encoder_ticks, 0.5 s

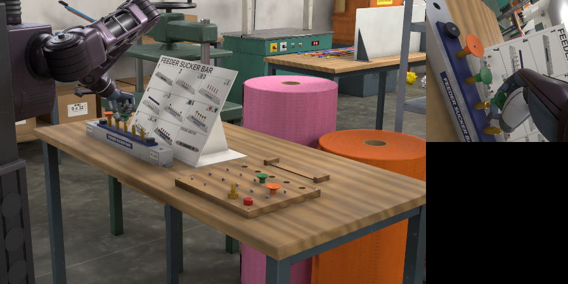R joints 108 4 -131 108 59 -77 109, 490 -14 90, 5 -35 -94, 100 -1 6, 5, tips 15 25 91, 15 47 92, 5 38 53, -8 36 47, -18 35 43. Torso joints 639. Base. Camera -1039 -1154 550, 85 46 -27, 48 -88 0
3278,2091,560,3280,2716,1176,3283,5,15,25,91,15,47,92,5,38,53,-8,36,47,-18,35,43,639,0,0,2048

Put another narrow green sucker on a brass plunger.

3272,2091,551,3298,2682,1160,3322,0,15,29,89,16,42,89,5,37,55,-8,35,49,-18,35,45,639,0,0,2048
